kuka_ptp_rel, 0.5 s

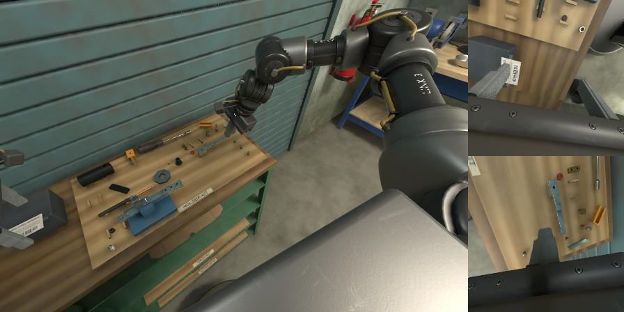R joints 103 45 -110 109 -55 -3 51, 562 -241 140, 30 28 -91, 92 17 35, 0. L joints 126 40 -127 118 -66 18 -94, 461 302 196, 1 0 -100, -97 -23 -1, 110. Torso joints 754. Base. Head -27 50. Camera 108 -36 596, 58 -29 -76, -45 -89 0

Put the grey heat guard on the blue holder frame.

R: PTP_REL {A1 0.32, A2 0.68, A3 0.17, A4 1.52, A5 -0.14, A6 -0.63, A7 0.65}
L: PTP_REL {A1 0.76, A2 0.52, A3 0.28, A4 1.80, A5 -0.25, A6 -0.34, A7 1.20}
SET_base({forward 1.1, left 0.1, turn_left 15.01})
